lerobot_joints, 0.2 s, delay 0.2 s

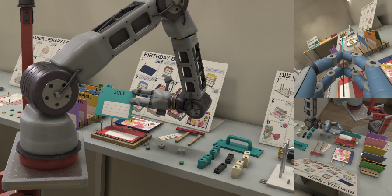R joints -21 51 109 62 95 -47, 580 350 160, -76 65 -8, 62 66 -43, 0, tips 19 -6 145, 18 6 145, -18 6 145, -18 -6 145. Torso joints 403. Base. Camera 325 -1056 557, 20 94 -27, 98 -19 6
{"j1.pos": -21.1, "j2.pos": 50.6, "j3.pos": 109.3, "j4.pos": 61.8, "j5.pos": 94.7, "j6.pos": -46.9, "grip.pos": 0, "thumb_x.pos": 18.5, "thumb_y.pos": -5.5, "thumb_z.pos": 144.9, "index_x.pos": 18.4, "index_y.pos": 6.1, "index_z.pos": 145.4, "middle_x.pos": -18.4, "middle_y.pos": 6.1, "middle_z.pos": 145.2, "ring_x.pos": -18.4, "ring_y.pos": -5.5, "ring_z.pos": 145.2, "t1.pos": 402.8, "forward.pos": 0.0, "left.pos": 0.0, "turn_left.pos": 0.0}

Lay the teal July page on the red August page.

{"j1.pos": -19.3, "j2.pos": 52.4, "j3.pos": 106.2, "j4.pos": 58.5, "j5.pos": 93.3, "j6.pos": -14.8, "grip.pos": 0, "thumb_x.pos": 18.5, "thumb_y.pos": 21.5, "thumb_z.pos": 126.9, "index_x.pos": 18.4, "index_y.pos": -33.8, "index_z.pos": 113.8, "middle_x.pos": -18.4, "middle_y.pos": -33.8, "middle_z.pos": 114.2, "ring_x.pos": -18.4, "ring_y.pos": 34.2, "ring_z.pos": 113.8, "t1.pos": 402.8, "forward.pos": -0.1, "left.pos": 0.1, "turn_left.pos": 0.0}
